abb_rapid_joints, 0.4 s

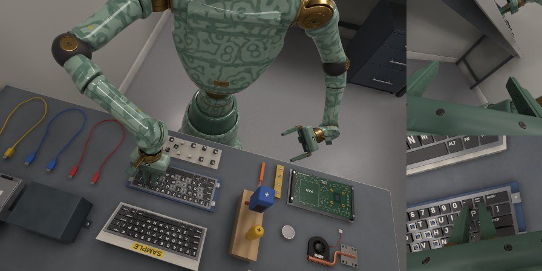R joints 90 38 -111 97 -140 73 62, 538 -208 884, 34 -6 -94, -19 -98 0, 15. L joints -8 42 -19 56 -55 93 -138, 281 331 747, 46 -88 -9, -74 -44 51, 110. Torso joints 355. Base. Camera 786 -64 1658, -49 2 -87, -8 99 7
T_ROB_R: MoveAbsJ [90.2,38.2,-110.7,97.4,-140.2,72.9,61.7], vmax, fine, tool0;
T_ROB_R: g_MoveTo 15.2;
T_ROB_L: MoveAbsJ [-8.2,42.5,-19.4,56.4,-54.9,93.4,-137.7], vmax, fine, tool0;
T_ROB_L: g_MoveTo 110.0;
Set_torso [355.4];
Set_base [0.0,0.0,0.0];

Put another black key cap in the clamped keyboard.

T_ROB_R: MoveAbsJ [90.2,38.1,-110.8,97.3,-140.2,73.0,61.7], vmax, fine, tool0;
T_ROB_R: g_MoveTo 30.2;
Set_base [0.1,0.0,0.0];
